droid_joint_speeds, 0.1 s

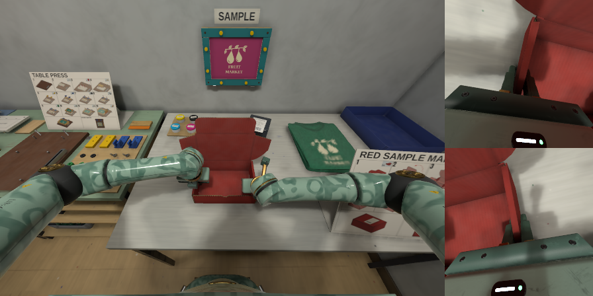R joints 66 36 -99 115 47 -93 121, 460 -126 829, 58 -1 -82, 0 -100 0, 9. L joints 67 29 -89 102 75 -97 106, 466 104 825, 26 3 -96, -1 -100 -3, 17. Torso joints 339. Base. Head 0 47. Camera 145 0 1375, 69 0 -73, 0 -100 0

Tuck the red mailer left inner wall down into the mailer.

[0.00, 0.00, 0.00, 0.01, 0.00, -0.01, 0.01, 0.94, -0.24, 0.13, -0.26, 0.62, -1.39, -0.17, 0.77, 0.83, 0.000, 0.000, 0.000, 0.00, 0.00, 0.00]
